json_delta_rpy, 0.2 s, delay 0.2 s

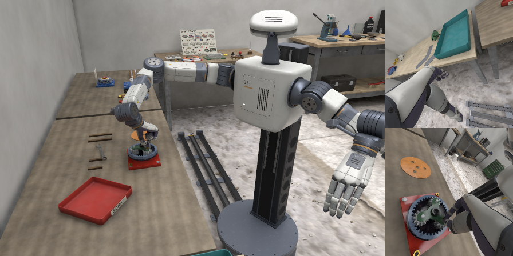R 501 -294 87, 1 0 -100, -98 -18 -1, 0, tips 16 42 123, 17 53 124, 6 44 63, -10 41 57, -22 42 51. L 408 473 188, 0 0 -100, -100 0 0, 96, tips 15 12 123, 21 -106 124, 4 -106 125, -13 -107 122, -28 -104 102. Base. Camera 1121 652 705, -62 -65 -44, -72 69 -1

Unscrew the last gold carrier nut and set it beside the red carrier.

{"right": {"position": {"x": 0.2, "y": -0.6, "z": 0.1}, "rotation": {"roll": -0.1, "pitch": 0.0, "yaw": 23.7}, "grip": 0.01, "ring": {"ring_x": -0.4, "ring_y": 1.7, "ring_z": -0.5}}}
